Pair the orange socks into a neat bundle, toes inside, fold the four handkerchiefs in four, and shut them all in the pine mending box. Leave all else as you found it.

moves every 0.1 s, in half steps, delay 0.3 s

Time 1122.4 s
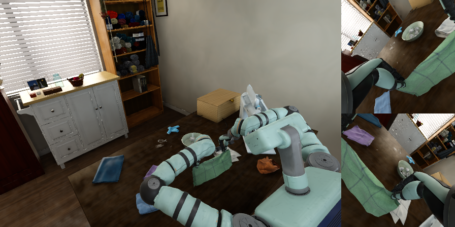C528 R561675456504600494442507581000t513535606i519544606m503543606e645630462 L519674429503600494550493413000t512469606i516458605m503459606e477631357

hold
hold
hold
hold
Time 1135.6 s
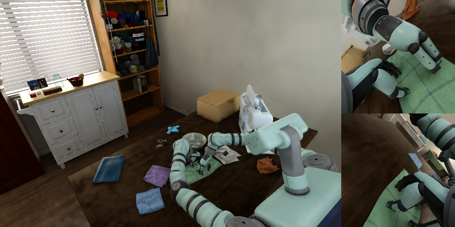C528 R535711453501600500417501444037t513514604i518564605m504564605e625670462 L524711469499600499417499444037t513486604i518436605m503437605e499670386

Rt500504500i500496500m500496500 L498502498i500505500m500505500
Rt500504500i500496500m500496500 Lt500496500i500505500m500505500
Rt500505500i500496500m500496500 Lt500496500i500505500m500505500
Rt500505500i500496500m500496500 Lt500496500i500506500m500505500
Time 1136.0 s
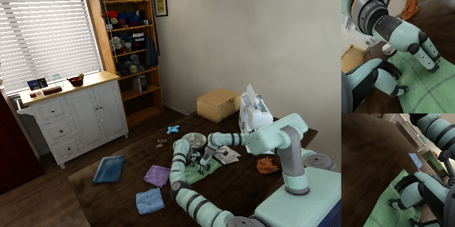C528 R535711453501600500417501444027t513520605i518560605m504560605e624670462 L524711469500600499417499444026t513481604i518441605m503442605e499671386

Rt500505500i500496500m499495500 Lt500496500i500506500m500505500
Rt500505500i500496500m499495500 L499504496t500496500i500506500m500505500
Rt500505500i500496500m500495500 Lt500496500i500506500m500505500
Rt500505500i500496500m500495500 L498504498t500495500i500506500m500505500
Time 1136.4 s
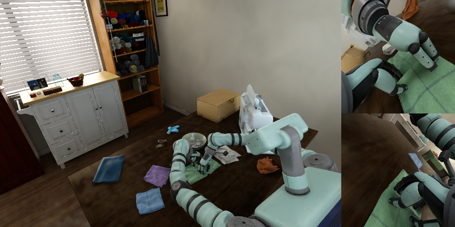C528 R535711453502600500417501444019t513524605i518556605m504555605e624670462 L524711469500600499417499444016t513477604i518447606m503448605e499671386

Rt500506500i500496500m500495500 Lt500495500i500507500m500505500
Rt500506499i500496500m500495500 Lt500495500i500507499m500505500
Rt500507499i500496500m500494500 L498502498t500494500i500507498m500506500
Rt501507499i500495500m500494499 Lt500493500i500507498m500506500
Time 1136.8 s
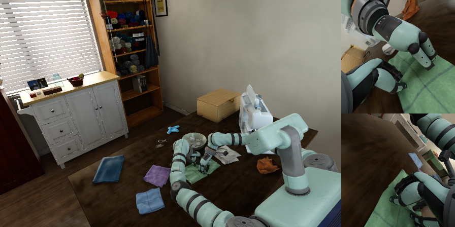C528 R535711453502600500417502444010t513528605i517551605m503550605e624670462 L524711469500600499417499444006t513472605i518453606m503454605e499671386

Rt501502499i500495500m500499499 L498504498t500493498i499505498m500502499
Ri500494500 Lt500488496i499509497m500504497
Ri500493499 L500504498t501483494i498512495m501506496
Ri500493498
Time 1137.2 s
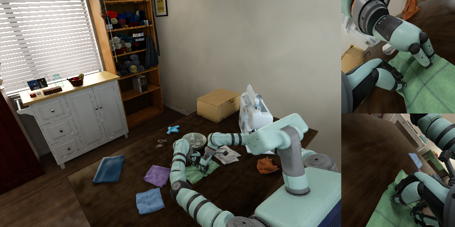C528 R535711453502600501417502444003t512531605i518547606m503546606e624670462 L524711469499600499417499444001t513471606i519457606m503459607e499670386

Rt501505499i500497499
Rt502509497i499495498m500497499
Rt502514496i499494497m501496498 L500502498
Ri499493497
